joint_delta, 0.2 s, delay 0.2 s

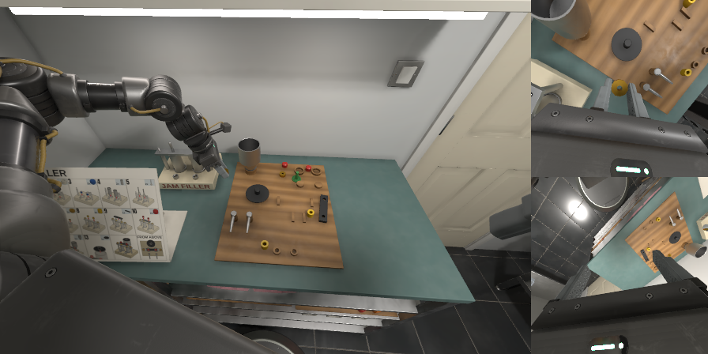R joints 152 41 -79 138 -69 59 -138, 266 -183 489, 11 16 -98, 20 96 18, 110. L joints 107 57 -115 110 -57 4 -88, 527 336 165, 22 -26 -94, -78 -63 -1, 27. Torso joints 807. Base. Head 21 46. Camera 125 29 644, 64 25 -72, 36 -93 0

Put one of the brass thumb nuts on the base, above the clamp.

R500500500501501499501500 L590585490443416583408490 B500500500 E499500
